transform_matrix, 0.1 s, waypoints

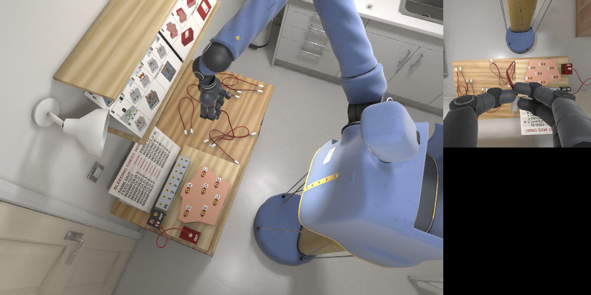R 624 -88 1414, -15 1 -99, 11 99 -1, 0, tips 0 -13 159, 15 3 161, -15 11 161. Base. Camera 389 439 2438, 14 -35 -93, -93 -37 0
matrix: -0.983 0.108 -0.146 0.624 0.108 0.994 0.008 -0.088 0.146 -0.008 -0.989 1.414; gripper: 0.000; thumb: 0.000 -0.013 0.159; index: 0.015 0.003 0.161; middle: -0.015 0.011 0.161
base: 0.000 0.000 0.000

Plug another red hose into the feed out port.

matrix: -0.983 0.108 -0.146 0.624 0.108 0.994 0.008 -0.089 0.146 -0.008 -0.989 1.414; thumb: 0.000 -0.001 0.151; index: 0.015 -0.006 0.155; middle: -0.015 0.000 0.155
